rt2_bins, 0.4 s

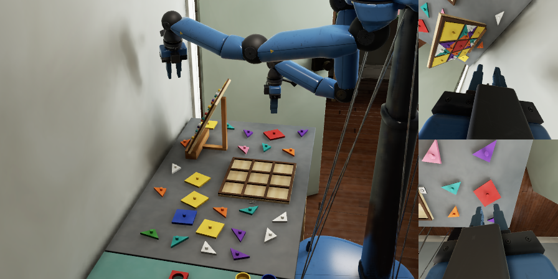R 327 -342 935, 1 0 -100, 5 -100 0, 25. L 720 -81 1208, 9 -25 -97, 94 34 0, 25. Base. Camera 408 1610 1858, 10 -87 -48, -100 -9 -4

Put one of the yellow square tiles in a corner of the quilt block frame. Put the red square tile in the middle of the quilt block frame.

0 128 128 100 128 128 128 186 128 128 101 128 128 128 186 128 128 128
